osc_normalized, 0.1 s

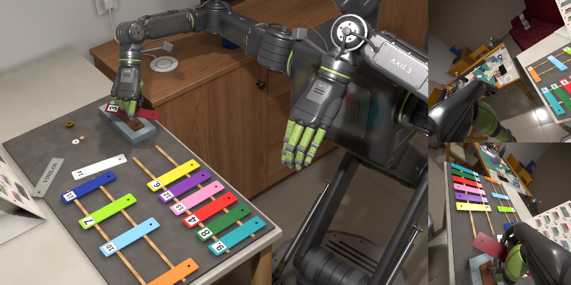R 313 -504 942, -1 -1 -100, 84 55 -1, 18, tips 17 23 107, 17 68 108, 6 45 63, -10 43 56, -22 42 51. L 365 92 1191, 0 0 -100, -100 0 0, 96, tips 15 12 123, 21 -106 124, 4 -106 125, -13 -107 122, -28 -104 102. Base. Camera 1088 570 1945, -53 -54 -65, -67 74 -6

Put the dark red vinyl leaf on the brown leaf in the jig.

[-0.013, -0.044, -0.001, 0.002, 0.001, -0.117, 0.94, 0.000, 0.000, 0.000, 0.000, 0.000, 0.000, 0.000, 0.000, 0.000, 0.000, 0.000, 0.000, 0.000, 0.000, 0.000, 0.000, 0.000, 0.000, 0.000, 0.000, 0.000, -1.00, 0.000, 0.000, 0.000, 0.000, 0.000, 0.000, 0.000, 0.000, 0.000, 0.000, 0.000, 0.000, 0.000, 0.000, 0.000, 0.000, 0.000, 0.000]
